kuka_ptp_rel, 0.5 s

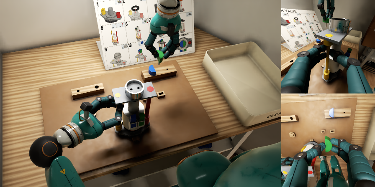R joints 103 74 -88 98 -75 82 -18, 480 -275 237, 0 1 -100, -47 -88 -1, 11, tips 0 -14 145, 12 14 146, -12 14 147. L joints 35 -3 2 94 -108 86 -151, 457 -64 177, 4 -98 -21, -100 -4 0, 2, tips 0 10 145, 12 -9 147, -12 -10 146. Torso joints 479. Base. Camera 145 207 770, 39 -47 -79, -72 -69 6

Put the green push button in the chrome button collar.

R: PTP_REL {A1 9.04, A2 -7.48, A3 3.23, A4 4.07, A5 5.50, A6 5.17, A7 14.78}
R: GRIP(0.0)
L: GRIP(0.0)
L: SET_thumb({thumb_x 0.0, thumb_y 1.5, thumb_z 0.9})
L: SET_index({index_x 0.0, index_y 2.1, index_z -2.1})
